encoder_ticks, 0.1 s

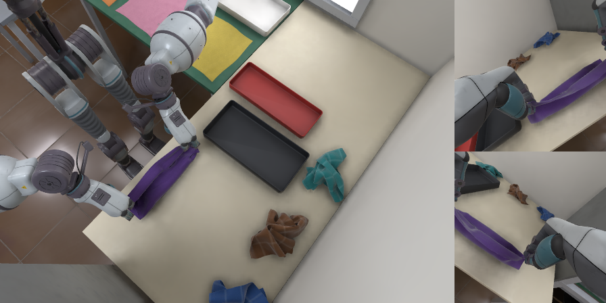R joints 5 55 -32 133 14 -66 50, 440 -227 90, 4 0 -100, 99 12 4, 0, tips 21 50 154, 31 63 155, 7 58 153. L joints 31 40 -65 130 3 -83 66, 442 39 88, 4 -1 -100, -99 12 -5, 0, tips 21 -48 153, 29 -65 155, 5 -59 153. Torso joints 569. Base. Camera 784 -165 1047, -21 27 -94, 78 63 0
2103,2677,1684,3561,2205,1300,2620,0,21,50,154,31,63,155,7,58,153,2396,2500,1311,3528,2081,1100,2794,0,21,-48,153,29,-65,155,5,-59,153,569,0,0,2048

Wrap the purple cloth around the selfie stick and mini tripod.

2151,2654,1673,3534,2260,1245,2600,0,24,70,146,29,48,150,6,55,152,2418,2484,1324,3501,2142,1078,2790,0,23,-67,147,29,-49,149,6,-55,151,569,0,0,2048
